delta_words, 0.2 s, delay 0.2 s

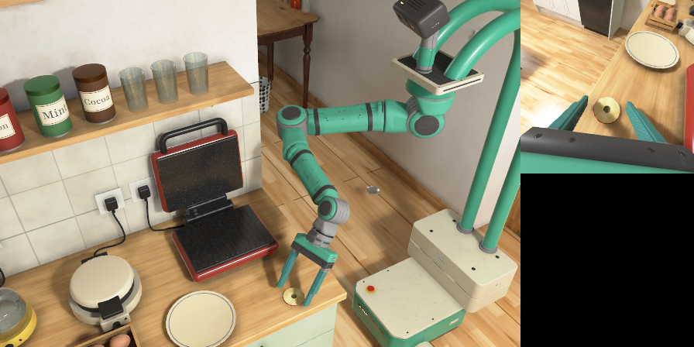R 67 1195 929, -43 78 -45, -72 0 69, 90. Camera 1225, -2 62 78, 100 3 0

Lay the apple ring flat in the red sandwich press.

R down 9 away 1
